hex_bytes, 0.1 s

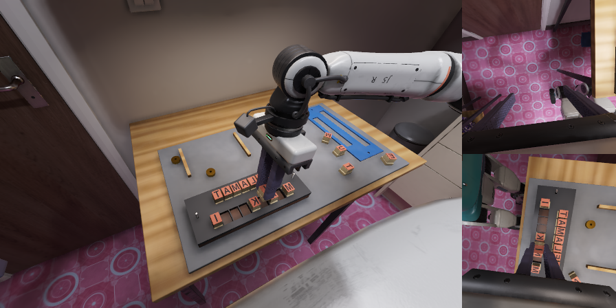R 80 369 234, -6 99 -12, -41 8 91, 23. L -418 321 34, 0 100 0, 90 0 43, 128. Base. Head -25 47. Camera 461, 0 73 68, 100 0 0

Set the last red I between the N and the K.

800800800800800800FFF800800800800800800000800800800800800
